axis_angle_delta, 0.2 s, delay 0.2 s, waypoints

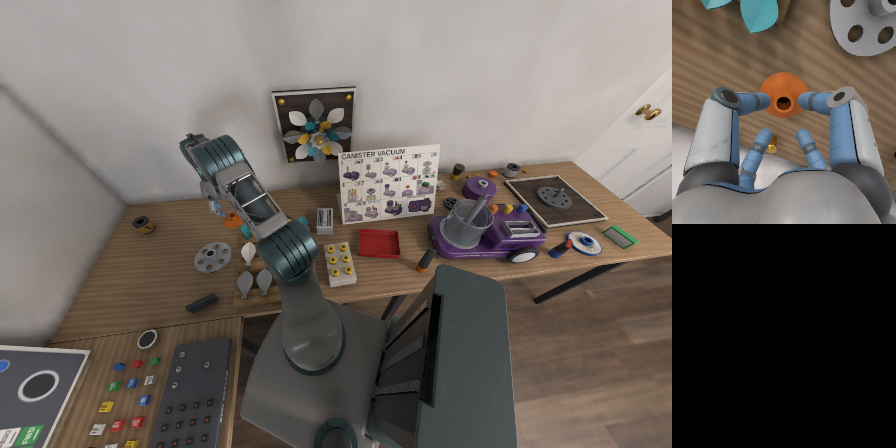R 620 -337 87, 0 0 -100, 98 17 0, 58, tips 0 -38 158, 38 0 158, 0 39 158, -39 0 158. Base. Head -69 52. Camera -33 92 781, 22 -57 -79, -93 -36 0

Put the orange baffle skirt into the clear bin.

position: 0.0 -0.1 -0.4; rotation: -0.60 -0.80 0.05 0.5; gripper: 5.1; thumb: 0.0 0.3 0.0; index: -0.4 0.0 -0.1; middle: 0.0 -0.4 -0.1; ring: 0.4 0.0 -0.1
base: 0.0 0.0 0.0
